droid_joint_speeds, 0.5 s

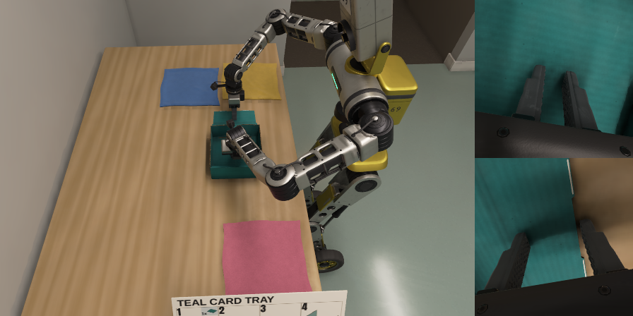R joints 71 55 -97 99 78 -67 48, 420 -255 15, 0 7 -100, -3 -100 -7, 54. L joints 71 21 -97 87 81 -57 -25, 428 -14 17, -1 -35 -94, -100 2 0, 20. Torso joints 434. Base. Camera 484 865 1128, -4 -61 -79, -100 7 0

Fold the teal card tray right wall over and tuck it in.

[0.00, -0.03, 0.01, 0.01, -0.01, -0.01, 0.04, 0.51, 0.00, 0.00, 0.00, 0.00, 0.00, 0.00, 0.00, 0.82, 0.000, 0.000, 0.000, 0.000]
